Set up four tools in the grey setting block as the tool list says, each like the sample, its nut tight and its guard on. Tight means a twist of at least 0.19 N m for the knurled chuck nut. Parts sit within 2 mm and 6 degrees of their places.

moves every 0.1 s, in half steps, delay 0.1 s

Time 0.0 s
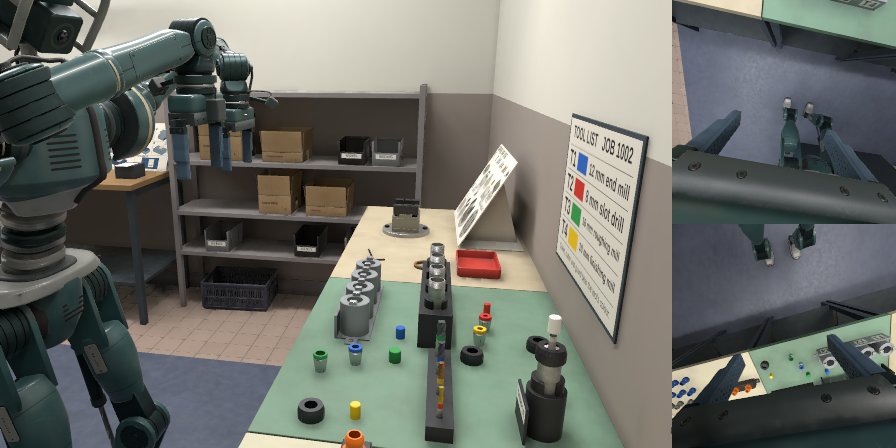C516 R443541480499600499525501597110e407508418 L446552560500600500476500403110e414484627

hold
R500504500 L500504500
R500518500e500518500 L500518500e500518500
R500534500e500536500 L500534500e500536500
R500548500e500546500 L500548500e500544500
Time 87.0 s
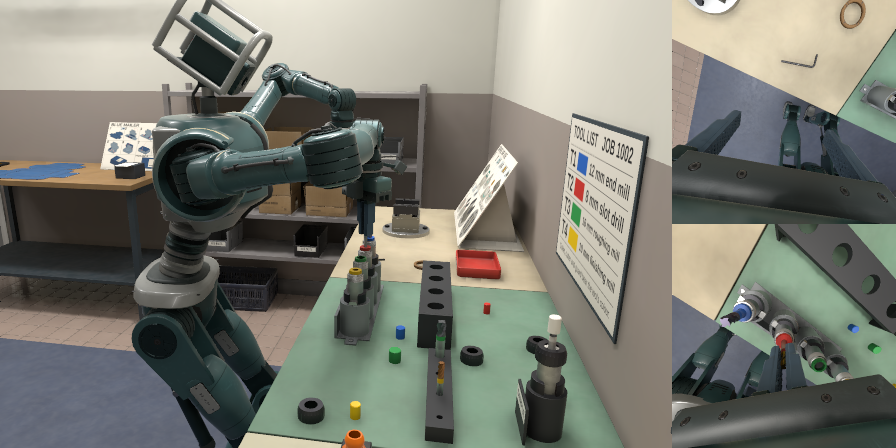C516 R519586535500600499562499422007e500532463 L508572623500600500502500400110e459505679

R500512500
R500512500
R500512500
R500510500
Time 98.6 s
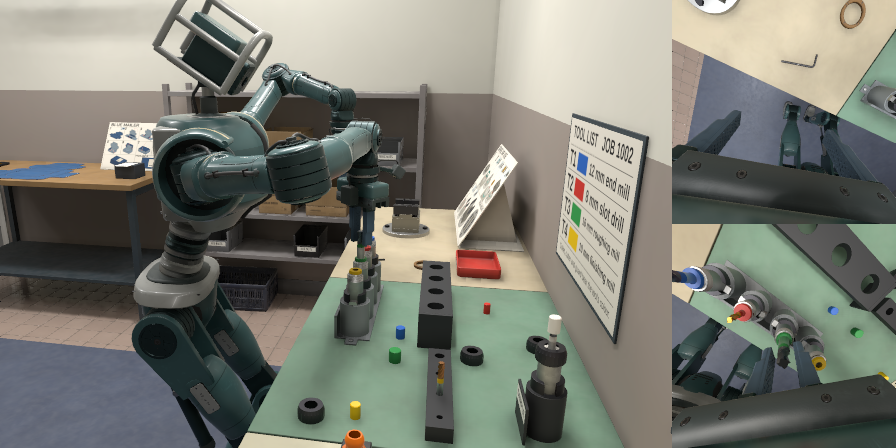C516 R515583517499600500562500422026e487534448 L508572623500600500502500400110e459505680

R505454485
R513470460
R521486437
R527504416
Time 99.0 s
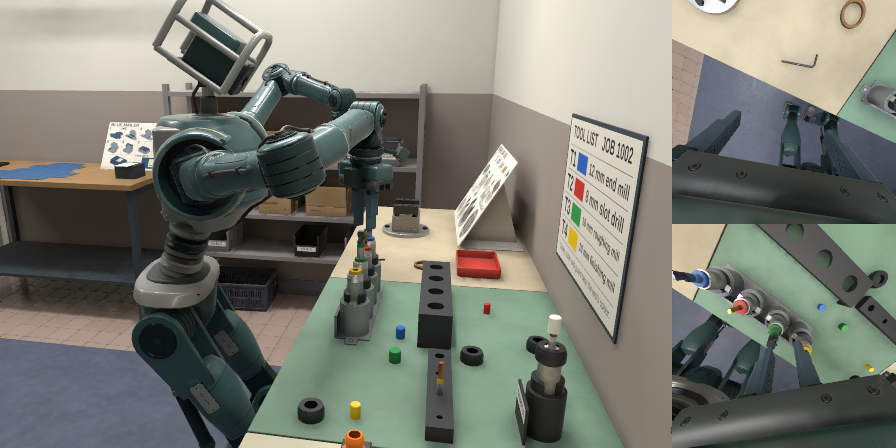C516 R517575511499600500562500422026e485531446 L508572623500600499502499400110e459505680

R530516405
R531524400e448522463
R531530403e451520469
R531530403e458516476
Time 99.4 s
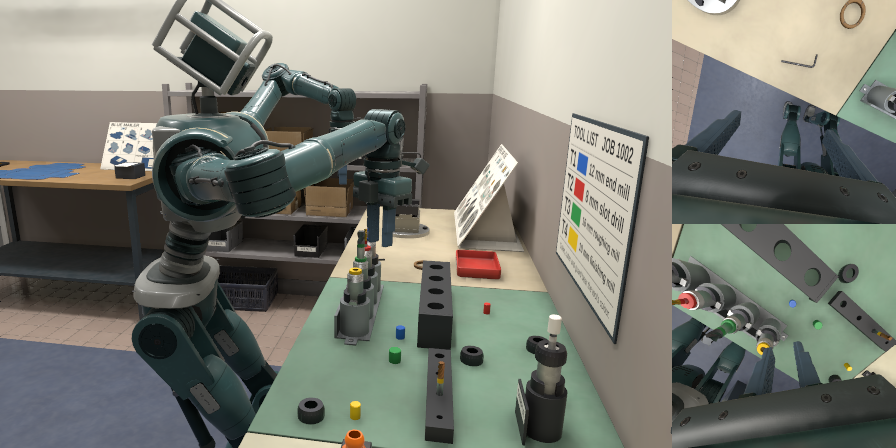C516 R523579490499600500562501422026e474536438 L508572623500600499502499400110e459505680

R531530403
R532528402
R531530403
R532530404
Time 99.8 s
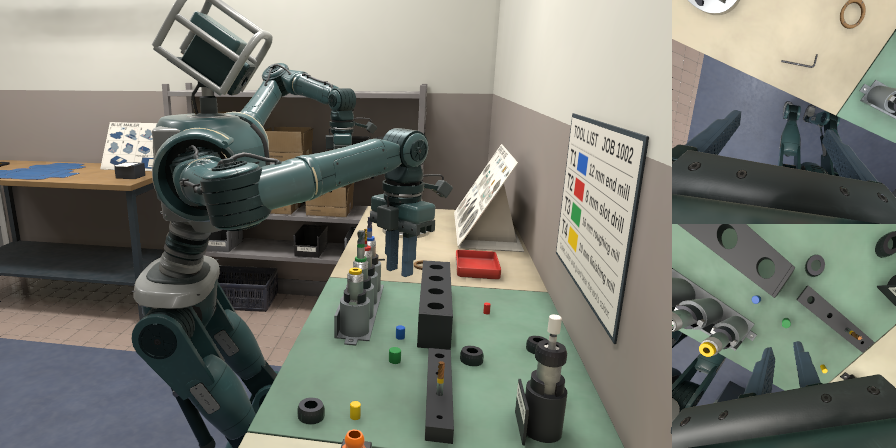C516 R530585469499600500562501422026e466540433 L508572623500600499502499400110e459505680

R532532404
R532534404
R530538405
R529546415
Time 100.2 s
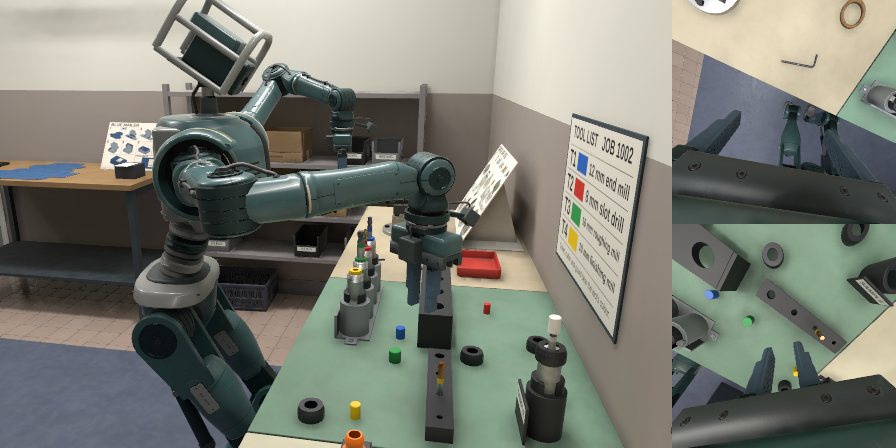C516 R536592448498600500562501422026e464543432 L508572623500600500502500400110e459505680

R526550426
R518548452
R508540479
R504522495
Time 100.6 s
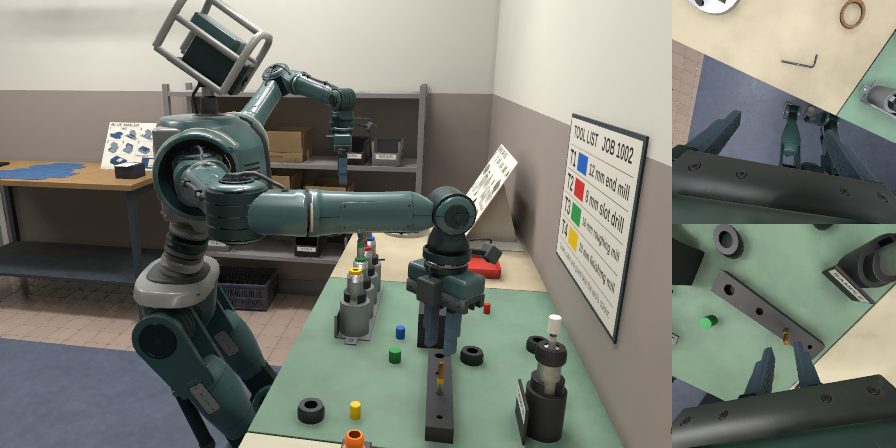C516 R541603434498600500562501422026e466545433 L508572623500600500502500400110e459505680

hold
R501500502
hold
R500504500
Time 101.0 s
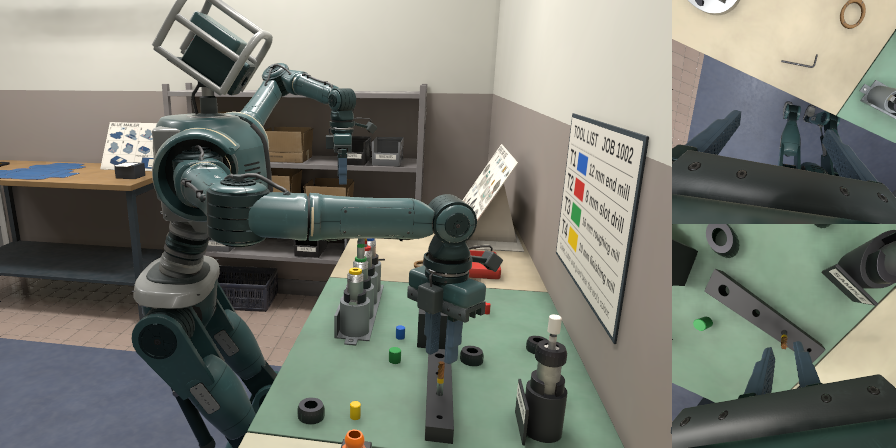C516 R541605434499600500562500422026e466546433 L508572623500600500502500400110e459505680

R501516502
R501532502e504500502 Le500500500
R501540502
R502540499
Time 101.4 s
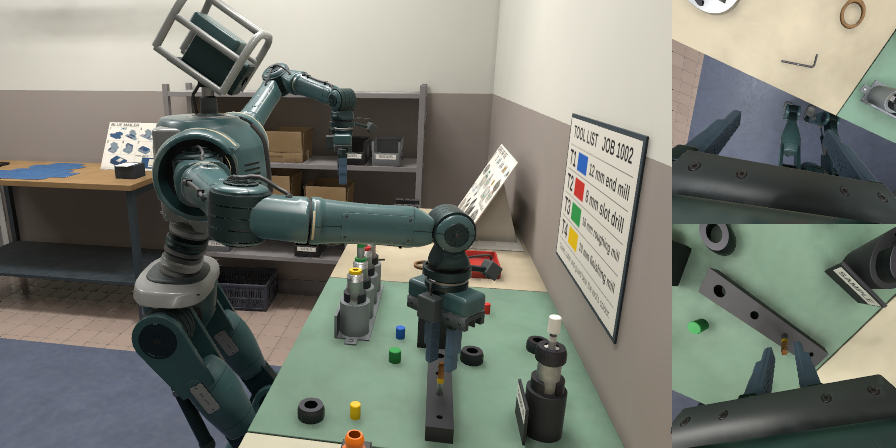C516 R541609434499600499562501422026e467546433 L508572623500600500502500400110e459505679

R500532500
R500520500
hold
R500502500
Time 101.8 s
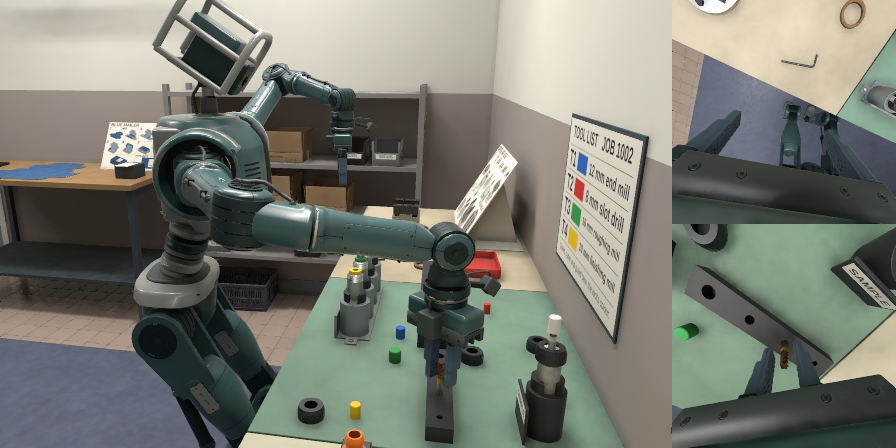C516 R541615434499600499562500422026e468548434 L508572623500600500502500400110e459505679

R500500500500500500474
hold
hold
hold
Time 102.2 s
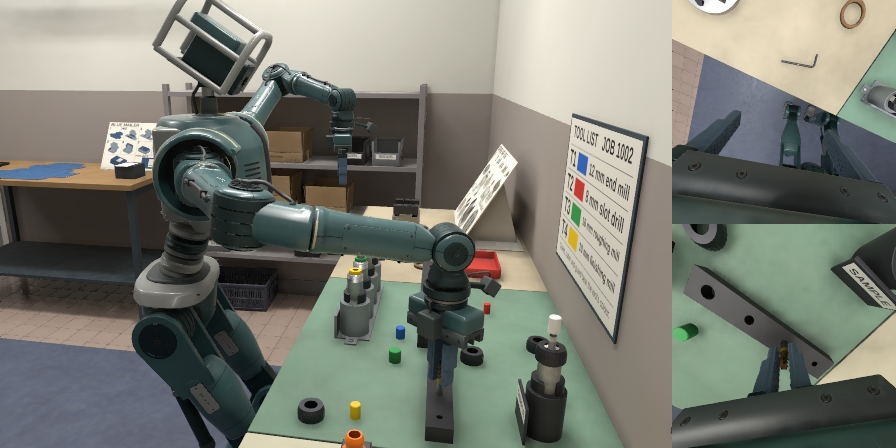C516 R541615434499600499562500422010e468548434 L508572623500600500502500400110e459505679

hold
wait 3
R500478500
R499454503
R494444513
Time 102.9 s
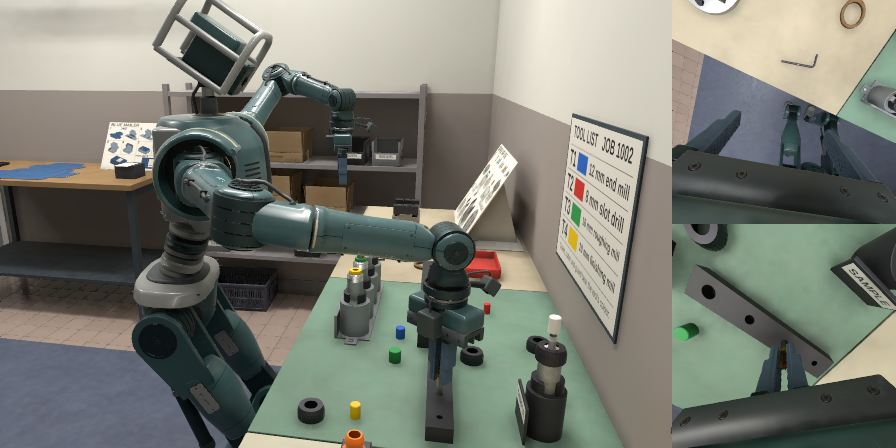C516 R541614434499600500562501422009e467547434 L508572623500600500502500400110e459505679

R486442527
R477442548
R468442568
R463446578
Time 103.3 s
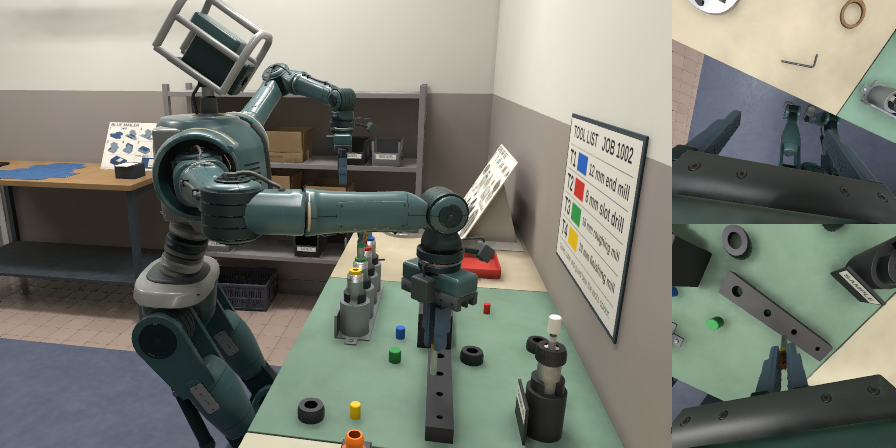C516 R538601440499600499562500422009e464545432 L508572623500600500502500400110e459505679

R461450584
R459454585
R460456586
R460458586e504484502
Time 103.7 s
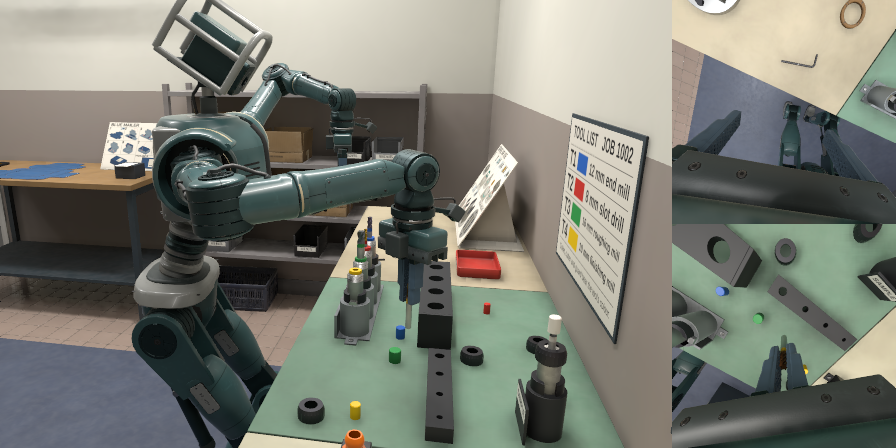C516 R531591455499600499562500422009e461543431 L508572623500600500502500400110e459505679

R460458586
R459460587
R458464590
R458468590
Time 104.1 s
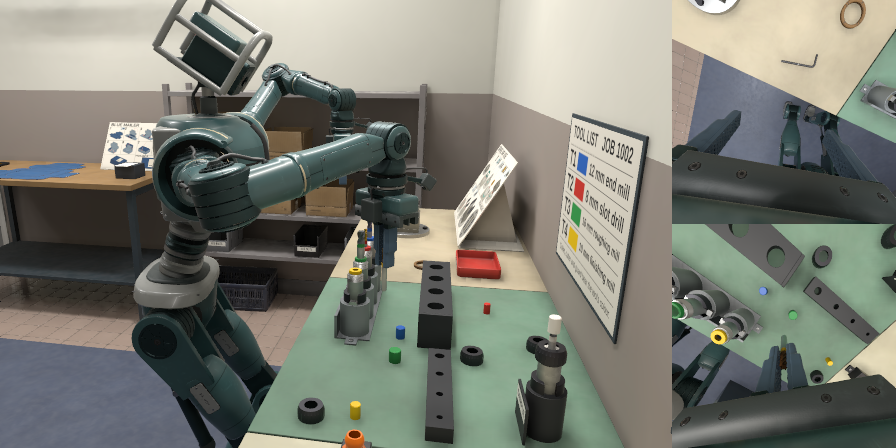C516 R522581476499600499562500422009e463540432 L508572623500600500502500400110e459505679

R460474589
R465488574
R474502558
R487516533e515492510
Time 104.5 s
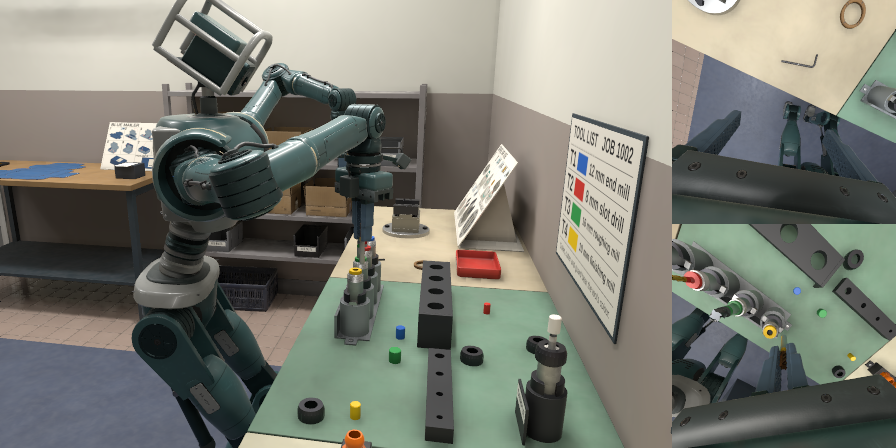C516 R513575494499600499562500422009e470536436 L508572623500600500502500400110e459505679

R495524515
R498518504
hold
hold
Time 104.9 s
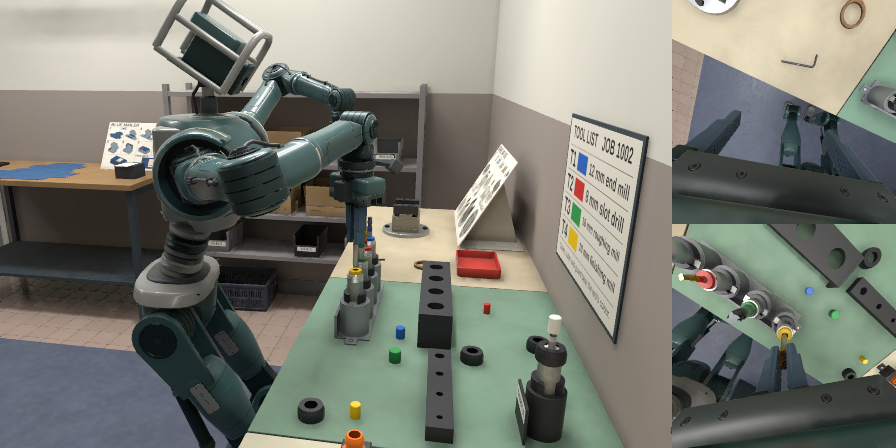C516 R511579499499600500562500422009e472536437 L508572623500600500502500400110e459505679

hold
R502500499
R502502496
R501506497
R500510500
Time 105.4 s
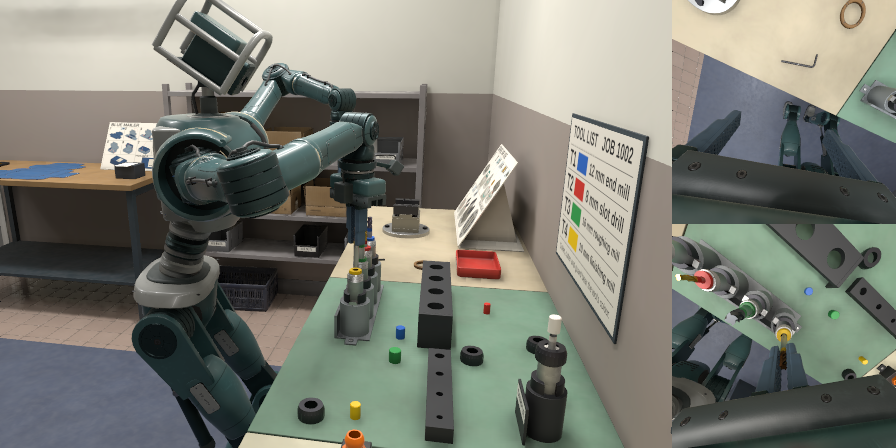C516 R512580499499600500562500422009e472536437 L508572623500600500502500400110e459505680

R500512500
R500512500
R500512500
R500510500
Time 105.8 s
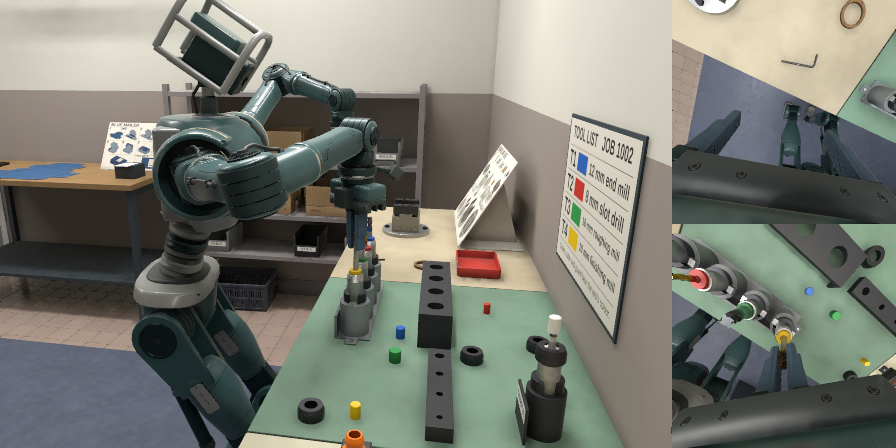C516 R512582499499600500562500422009e471537436 L508572623500600500502500400110e459505680

R500510500
R500510500
R500512500
R500512500
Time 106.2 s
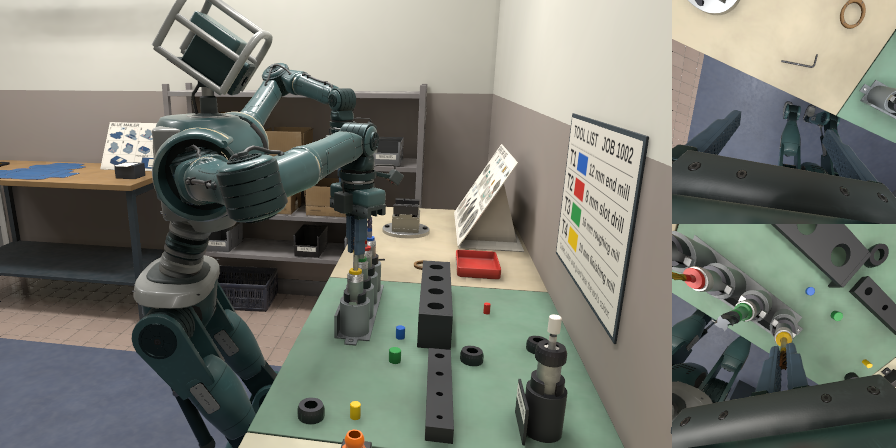C516 R512585499499600500562500422009e471538436 L508572623500600500502500400110e459505680

R500512500
R500510500
R500510500
R500512500
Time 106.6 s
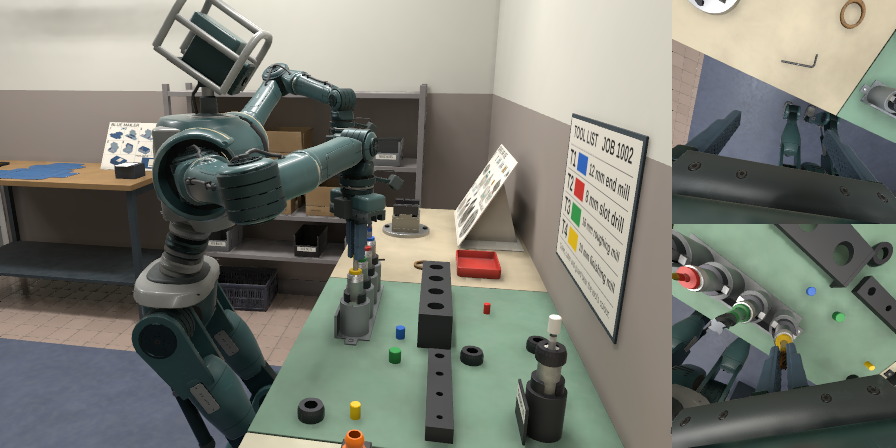C516 R512587499499600500562500422009e471539436 L508572623500600500502500400110e459505680

R500512500
R500510500
hold
hold
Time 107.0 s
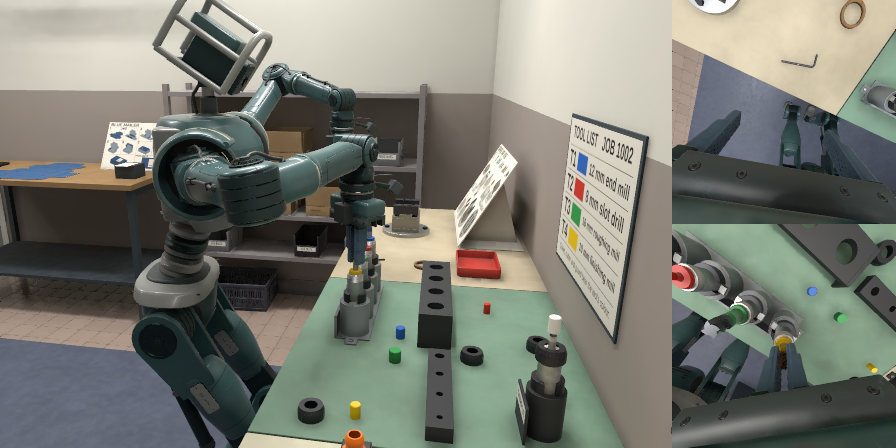C516 R511590499499600500562500422009e471540436 L508572623500600500502500400110e459505680

R500500500500500500514
R500500500500500500511
hold
hold
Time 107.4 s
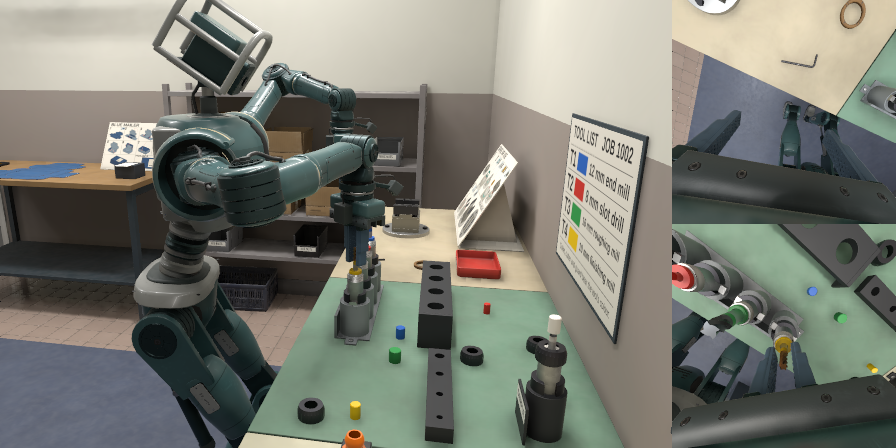C516 R511590499499600500562500422020e471540436 L508572623500600500502500400110e459505680

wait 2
R500476500
R502454499
R505446497500498500500
R510450494500496500500
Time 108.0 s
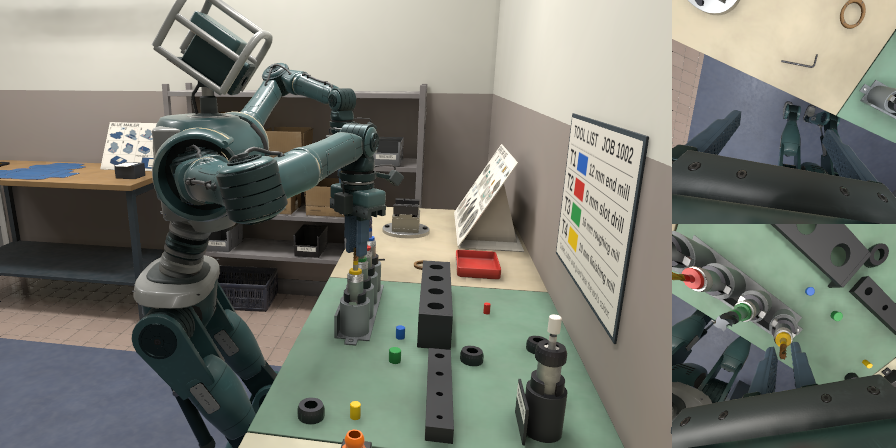C516 R512583498499600500562500422020e471538436 L508572623500600500502500400110e459505680

R530466484500492500500
R549486473500486500539
R568508462500480500500e511498507
R581524456500476500500
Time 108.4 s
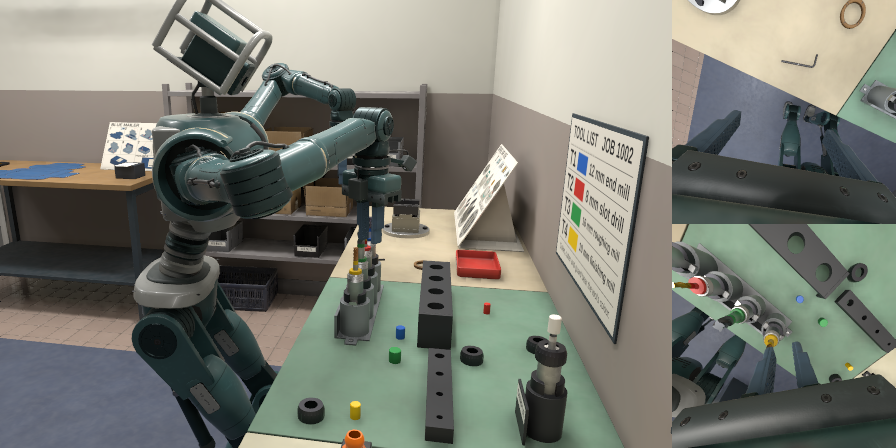C516 R520577494499600500568501427028e473537437 L508572623500600500502500400110e459505680

R586532453499474498500
R585540452499476498500
R584546453499476498500
R583550455499476498500
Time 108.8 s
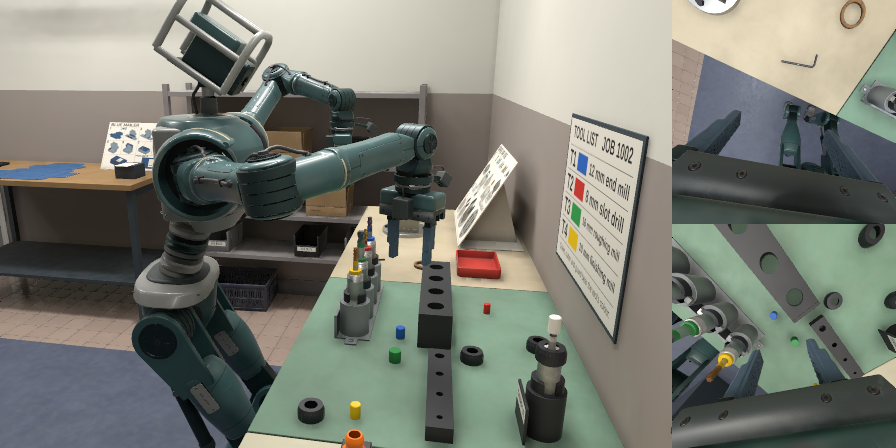C516 R538585484499600500580501441059e477538439 L508572623500600500502500400110e459505679

R579556457499478498500
R576562460499478498500
R569570464499480498500
R559578470499484498500
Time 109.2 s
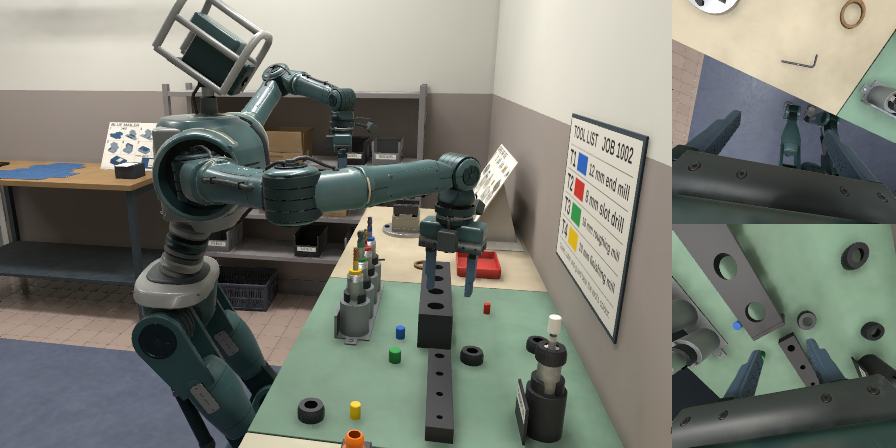C516 R554597475498600499589501455059e485542445 L508572623500600500502500400110e459505679

R544584476499488498500
R532582483501490497500e524526521
R518568492
R507550496499498498500
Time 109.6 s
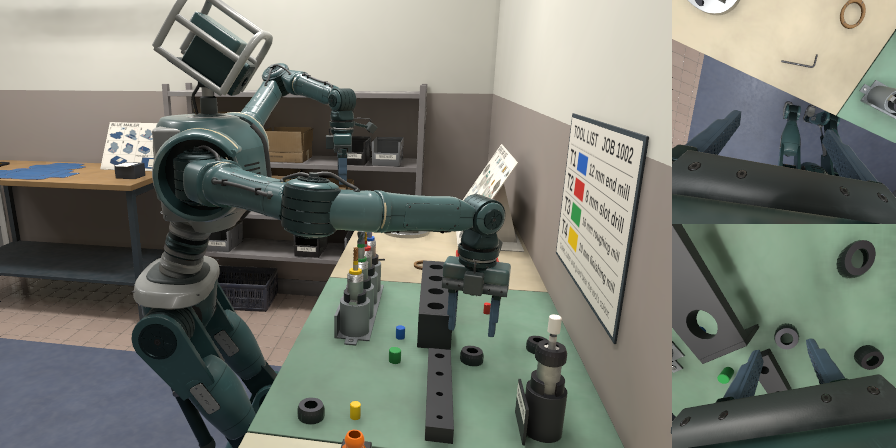C516 R563614470499600499593501463059e491548450 L508572623500600500502500400110e459505679

R500528500
hold
R500500500
hold
R500502500
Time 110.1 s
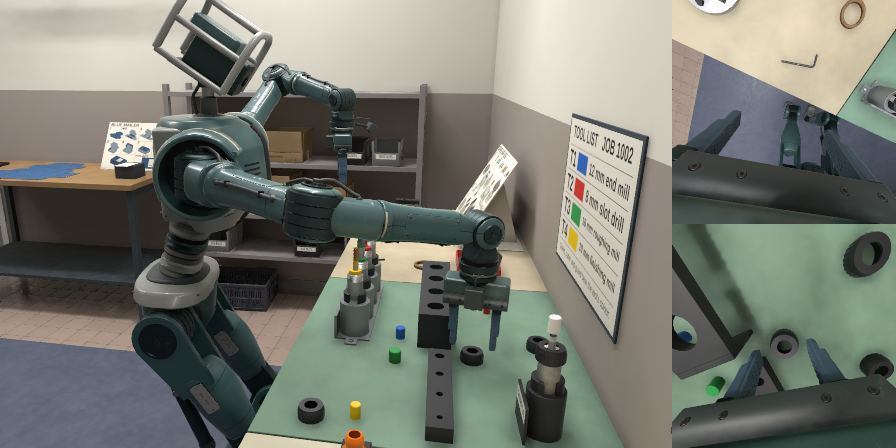C516 R563619469499600499593500464059e492551451 L508572623500600500502500400110e459505679

R500516500
R500530500
R502534499
R502526499
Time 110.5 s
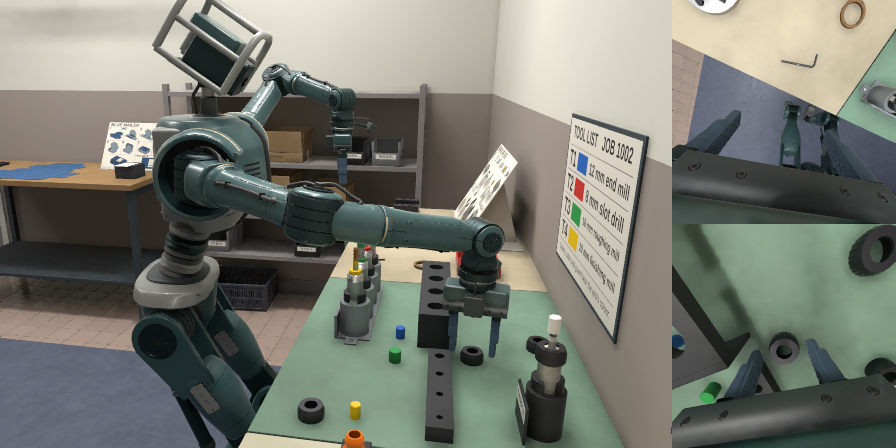C516 R563624469499600499593500464059e492552452 L508572623500600500502500400110e459505679

R500514500
hold
R500500500
R500500500500500500460
R500500500500500500460
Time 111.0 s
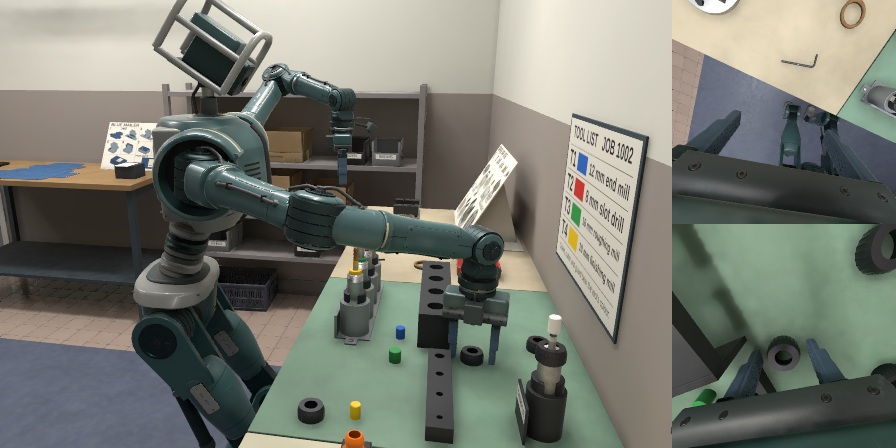C516 R563626469499600499593500464059e493554452 L508572623500600500502500400110e459505679

R500500500500500500460
R500500500500500500460
R500500500500500500490
R500500500500500500490
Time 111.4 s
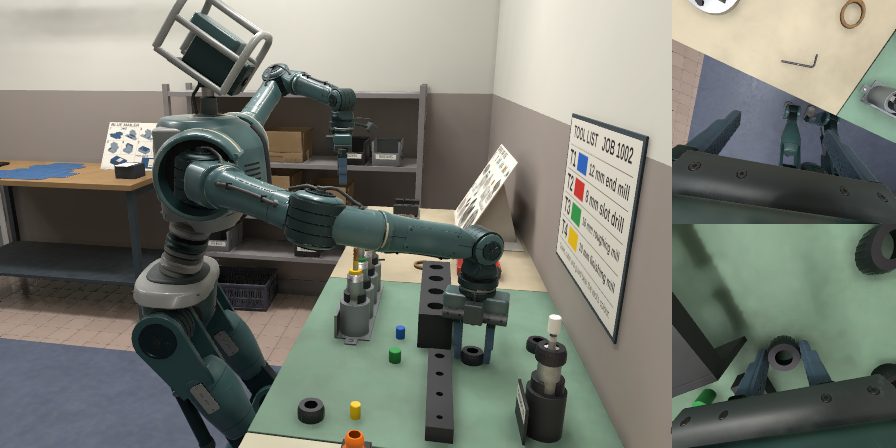C516 R563626469499600499593500464041e493554452 L508572623500600500502500400110e459505679

R500500500500500500490
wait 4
R498476501
R497448502
R492420510500496500500
R482406517500490500500
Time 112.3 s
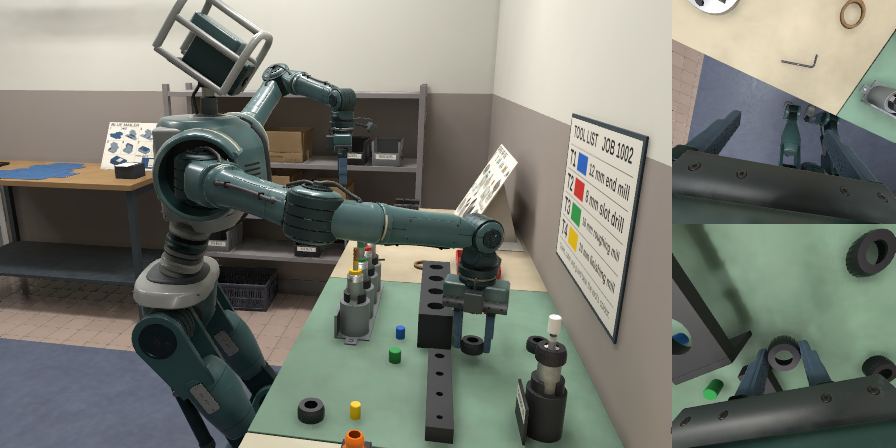C516 R563619470499600499593500464041e492552451 L508572623500600500502500400110e459505679

R472406528500484500500
R460414535501480502500
R449424547501476502500
R442432555501472502500
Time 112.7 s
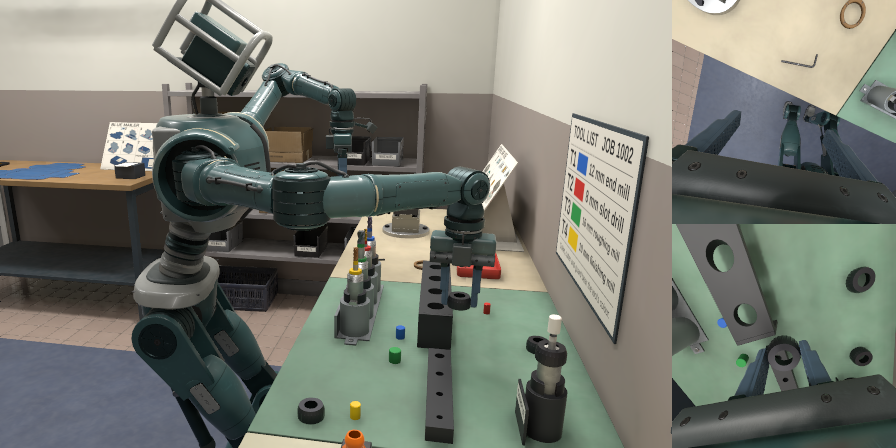C516 R556599476500600499597500476041e488544447 L508572623500600500502500400110e459505679

R436442561500468500500
R434450565501464502500e485476490
R432452566499464503500
R430452567501464502500
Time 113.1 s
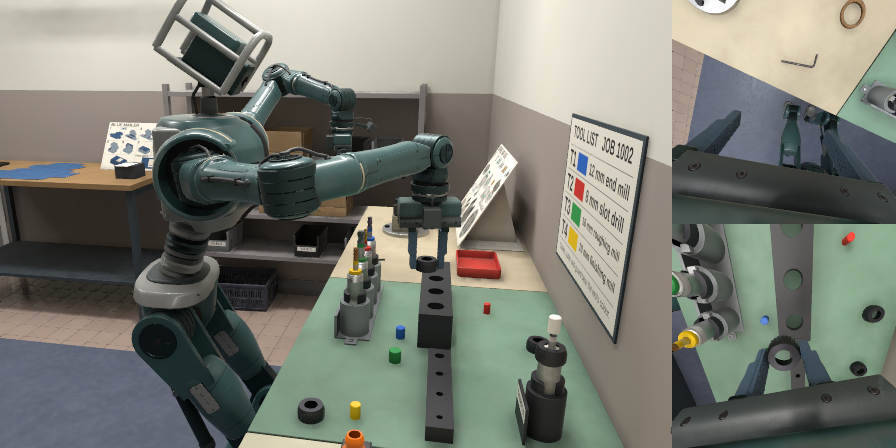C516 R542587490500600499600500501041e484539444 L508572623500600500502500400110e459505679

R430452567501464502500
R430452567501466502500
R431456569501464502500
R431462569500464500500
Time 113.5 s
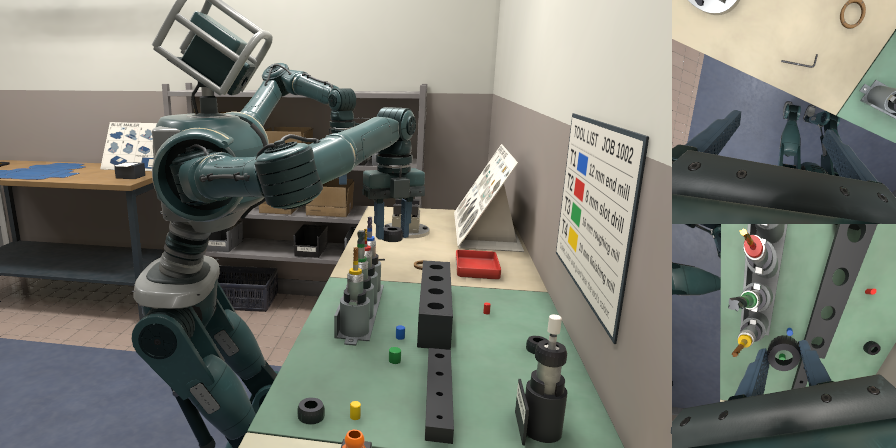C516 R528576504500600499596500526041e484535445 L508572623500600500502500400110e460505679

R440478559500470500500
R453494546501476502500
R471512529502484503500
R488524514501492502500e504502502
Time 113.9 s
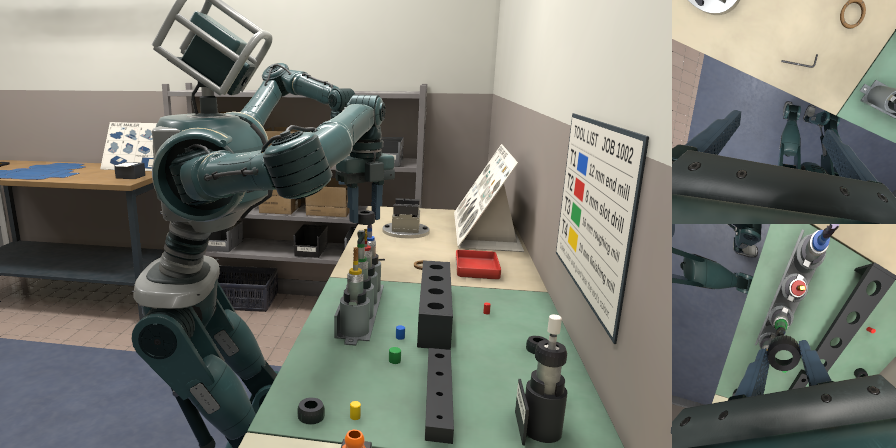C516 R516573516500600499589500546041e487532448 L508572623500600500502500400110e459505679

R496518505
hold
hold
R500500500
R500502500
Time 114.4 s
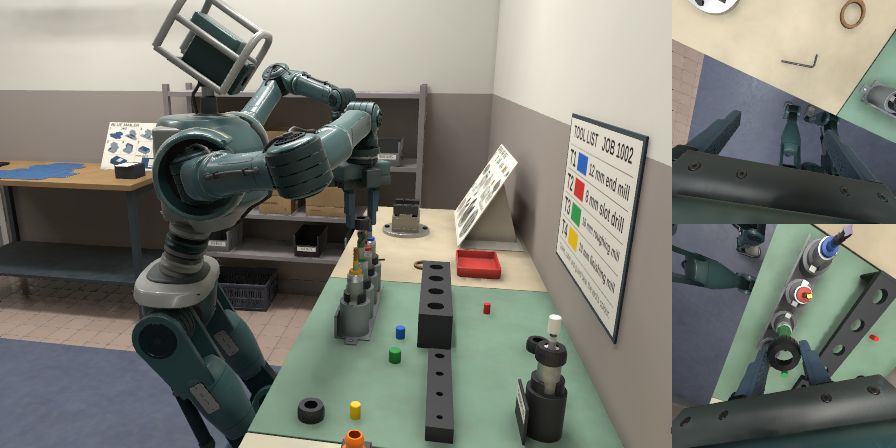C516 R515576517499600500588501548041e487532448 L508572623500600500502500400110e460505679

R500510500
R500520500
R500530500
R500538500
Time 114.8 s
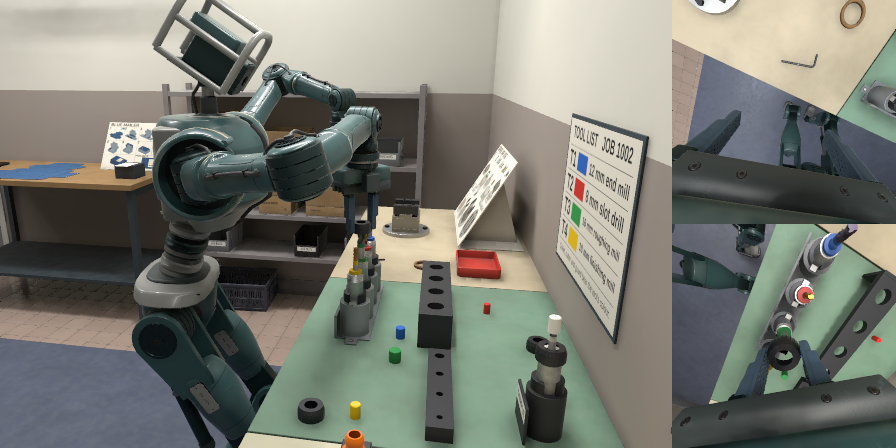C516 R515579517499600500588501548041e487533448 L508572623500600500502500400110e459505680

R500542500
R501546502
R500548500
R500546500
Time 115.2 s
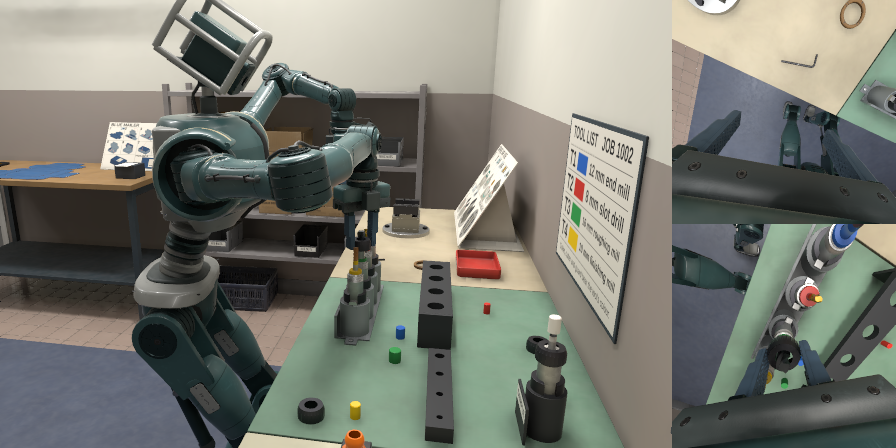C516 R515589517499600500588501548041e488537447 L508572623500600500502500400110e459505680

R500534500
R500520500
R500510500
R500506500
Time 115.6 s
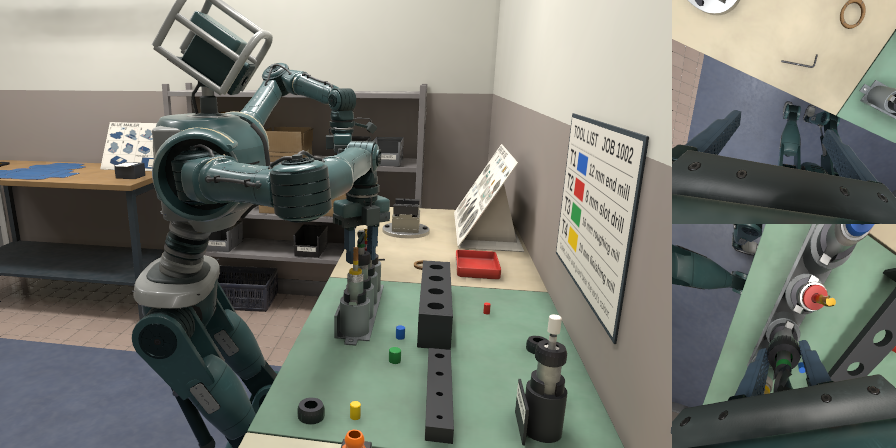C516 R515595517499600499588501548041e488541447 L508572623500600500502500400110e459505680

R501504502
hold
hold
R501504502500544500500e500494500
R501504502500590500500
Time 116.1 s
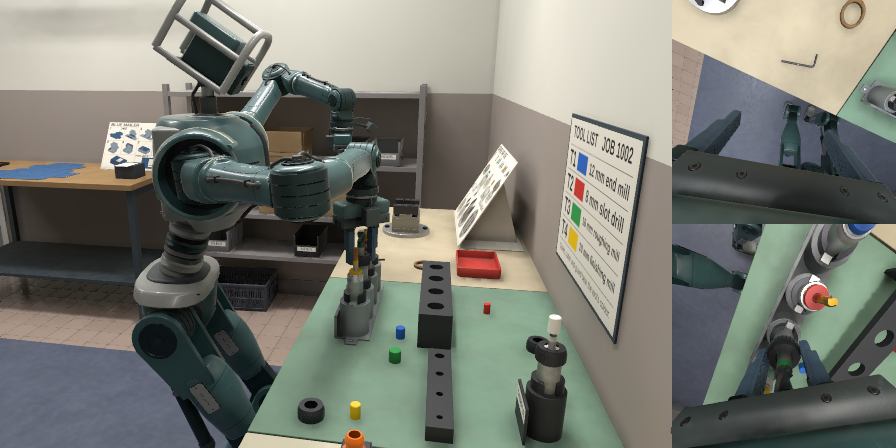C516 R515595517499600499590501545041e488541447 L508572623500600500502500400110e460505679

R501504502500606500500
R501504502500606500500
R501504502500608500500e499496498
R501504502500608500500
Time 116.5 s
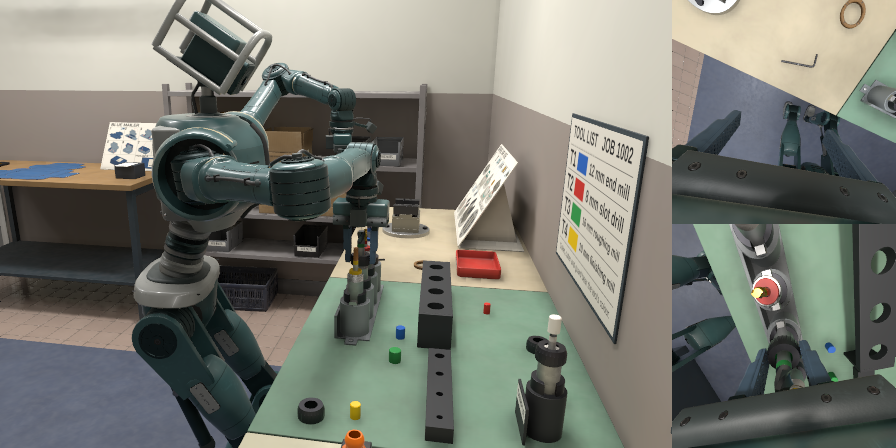C516 R515596517499600499595500469041e488540447 L508572623500600500502500400110e460505679

R503504501500608500500
R503504501500608500500
R503504501500608500500e499494498
R503504501500608500500
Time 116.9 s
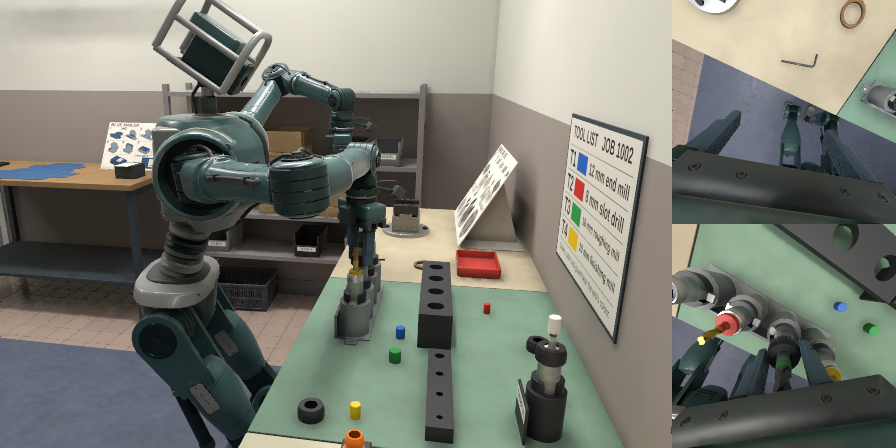C516 R515596517499600499544500410041e488540447 L508572623500600500502500400110e459505680

R503504501500608500500
R503504501500608500500
R503504501500608500500e499494498
R503504501500608500500
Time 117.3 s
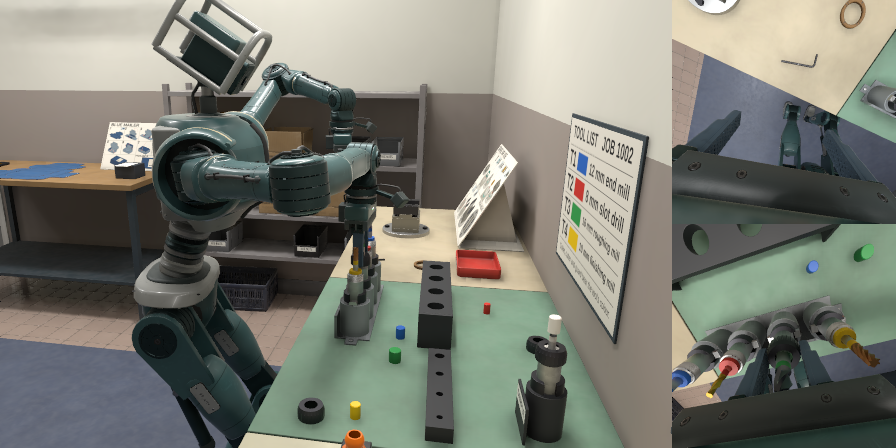C516 R515596517500600499466499406041e488539447 L508572623500600500502500400110e460504679

R503504501500608500500
R503504501500608500500
R503504501500608500500e500494500
R502504499500602500500
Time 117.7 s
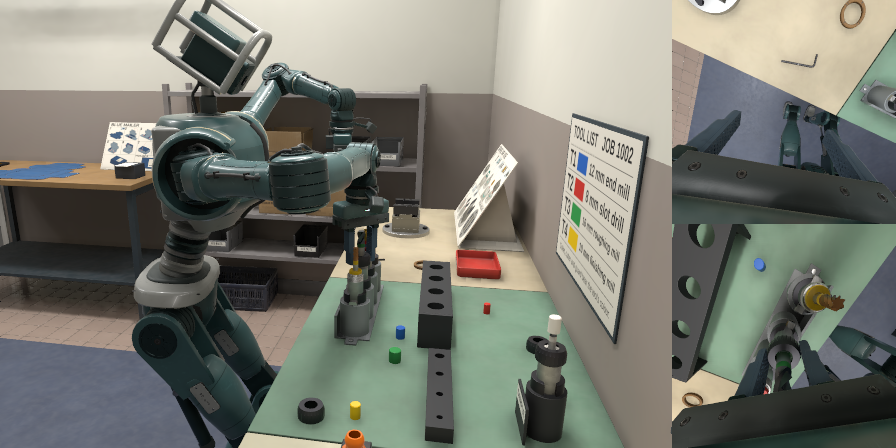C516 R515596517500600499409499459041e488538447 L508572623500600500502500400110e460504680

R502504499500564500500
R502504499500524500500
hold
hold
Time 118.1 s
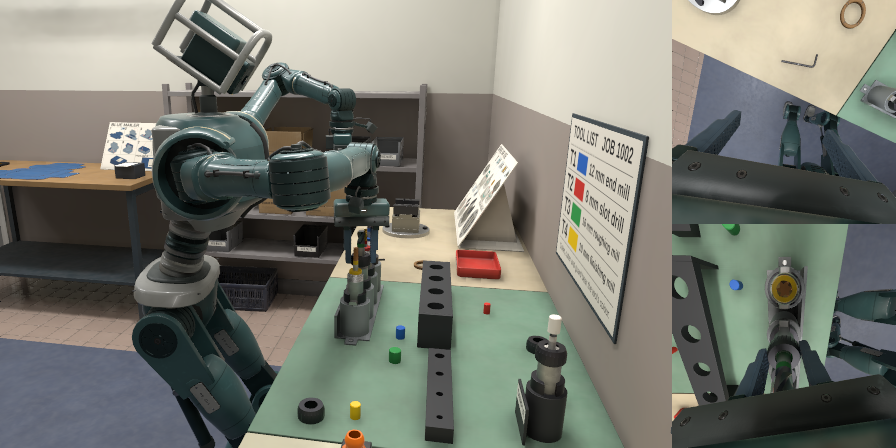C516 R515596517500600499400500496041e488537447 L508572623500600500502500400110e460504680

R500500500
hold
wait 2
R500500500500500500514
R500500500500500500510
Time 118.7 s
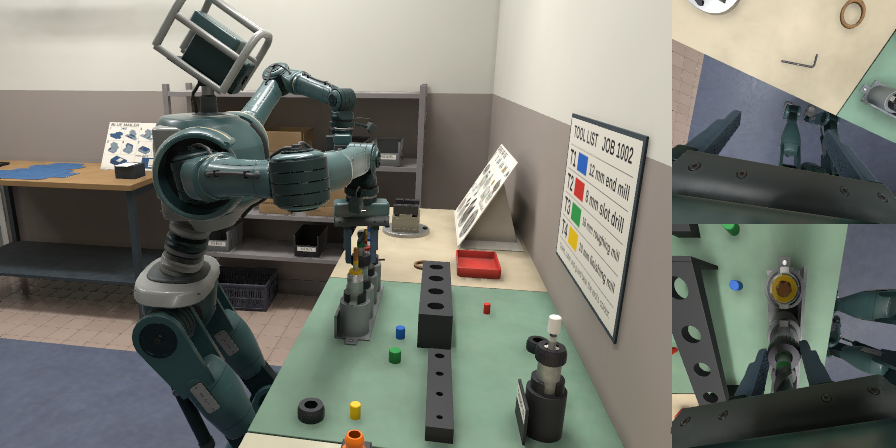C516 R515596517500600499400500496041e488537447 L508572623500600500502500400110e460504680

hold
hold
R500500500500496500500
R502502499500464500500
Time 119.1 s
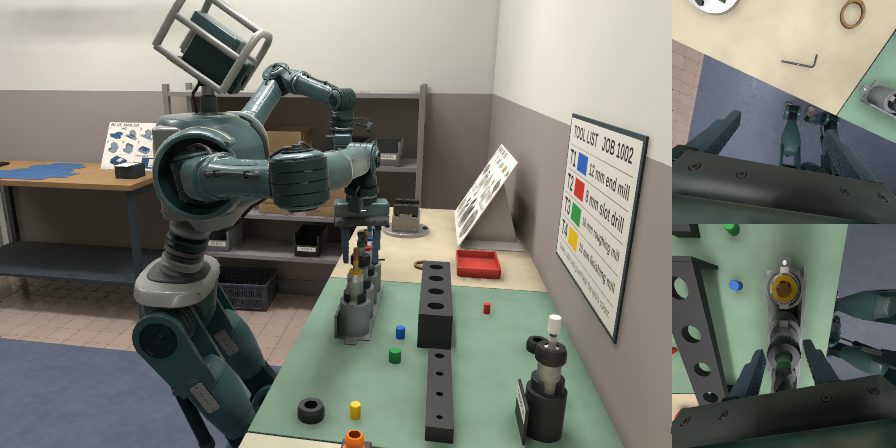C516 R515596517500600499400500496051e488537447 L508572623500600500502500400110e460504680

R502504499500424500500
R500502500500402500500
R500500500500396500500
R500500500500394500500e500500500
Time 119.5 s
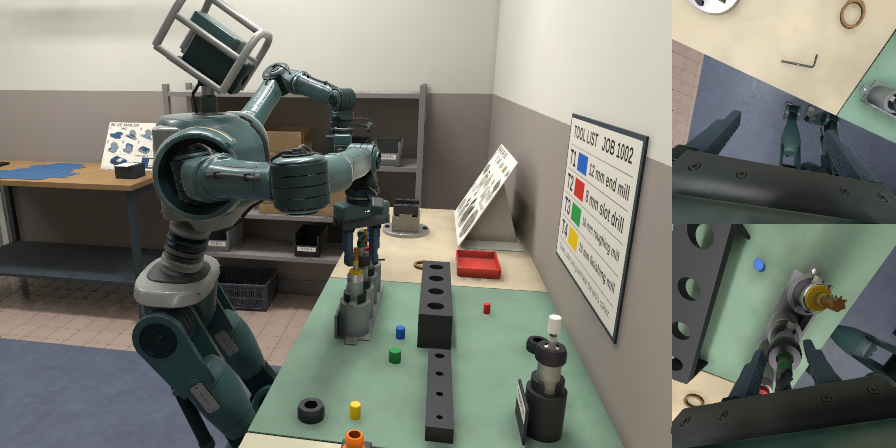C516 R515596517500600499418499442051e488538447 L508572623500600500502500400110e460504680

R500500500500394500500
R500500500500396500500
R500502500500396500500
R500500500500394500500e500500500
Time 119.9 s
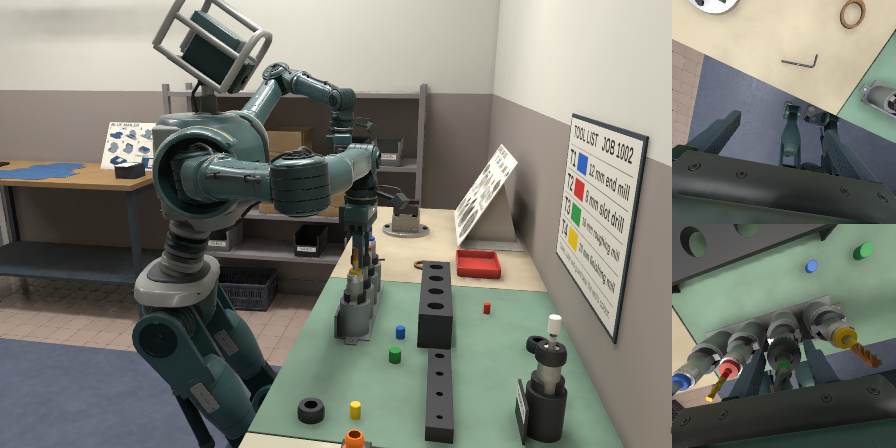C516 R515596517499600499483499401051e488539447 L508572623500600500502500400110e460504680

R500500500500394500500
R501500502500394500500
R500500500502396499500
R500500500500396500500e499500498
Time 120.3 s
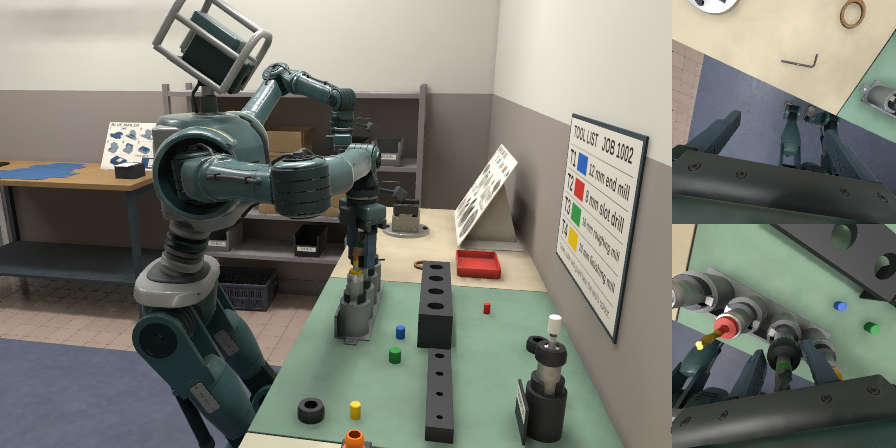C516 R515596517500600499559500419051e488540447 L508572623500600500502500400110e460504680

R500500500500394500500
R500500500500394500500
R500500500500396500500
R500500500500396500500e500498500
